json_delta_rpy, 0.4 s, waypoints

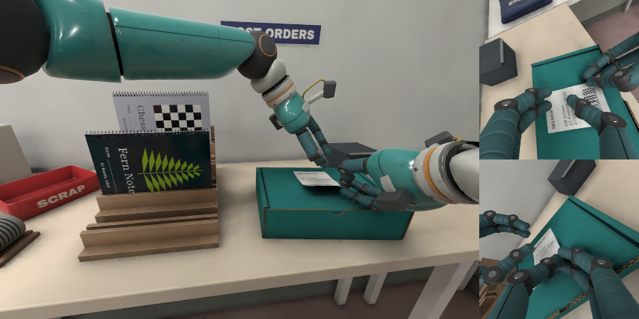R 509 -184 887, 83 10 -54, -32 -71 -63, 0, tips 0 -2 144, 12 6 146, -12 5 146. L 572 -152 920, 7 -62 -78, -95 20 -24, 21, tips 0 20 146, 12 -19 146, -12 -18 146. Base. Camera 200 4 1053, 93 4 -36, 4 -100 0

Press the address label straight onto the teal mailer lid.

{"right": {"position": {"x": -0.2, "y": -0.1, "z": 0.2}, "rotation": {"roll": 0.0, "pitch": 0.2, "yaw": 0.0}}, "left": {"position": {"x": 3.7, "y": -16.3, "z": -38.0}, "rotation": {"roll": 1.7, "pitch": -0.4, "yaw": -0.1}, "thumb": {"thumb_x": 0.0, "thumb_y": 0.0, "thumb_z": 0.3}, "index": {"index_x": 0.0, "index_y": -0.3, "index_z": 0.1}, "middle": {"middle_x": 0.0, "middle_y": -0.3, "middle_z": 0.1}}}
